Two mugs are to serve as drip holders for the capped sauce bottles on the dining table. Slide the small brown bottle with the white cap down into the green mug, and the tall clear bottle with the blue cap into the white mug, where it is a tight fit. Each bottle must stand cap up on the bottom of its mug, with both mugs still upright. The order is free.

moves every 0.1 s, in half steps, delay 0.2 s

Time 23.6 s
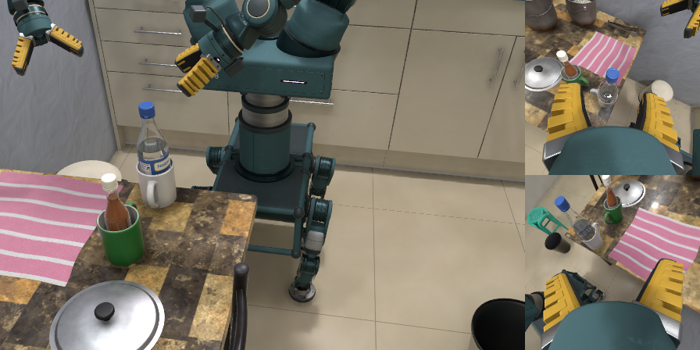C539 R388629510543568440413511451087e409534578 L462622481420559487484500599069e556539522

hold
hold
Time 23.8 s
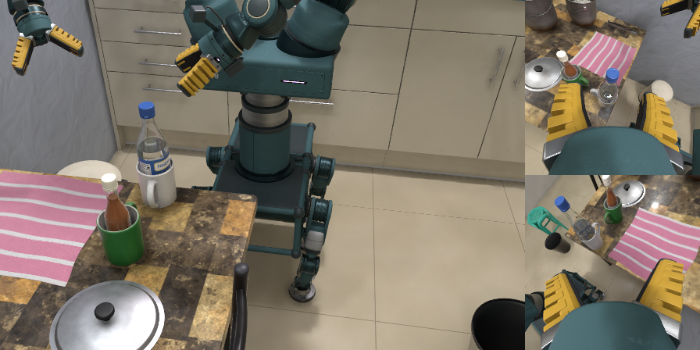C539 R388629510543568440413511451087e409534578 L462622481420559487484500599069e556539522

done
